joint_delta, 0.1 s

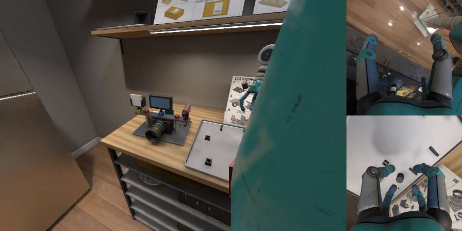R joints -49 58 43 102 79 -90 60, 105 -654 168, 0 11 -99, 12 -99 -11, 54, tips 0 -34 124, 33 0 123, 0 34 123, -34 0 123. L joints 157 90 -122 91 -53 115 -63, 324 424 627, 0 0 -100, 0 -100 0, 126, tips 0 73 123, 73 0 123, 0 -73 123, -73 0 123. Torso joints 665. Base. Head -55 28. Camera 128 -75 387, 51 -72 -47, -82 -57 0

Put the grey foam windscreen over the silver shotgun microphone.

R461457501469452558372499t500500500i500500500m500500500r499500500 L500500500500500500500500 B500500500
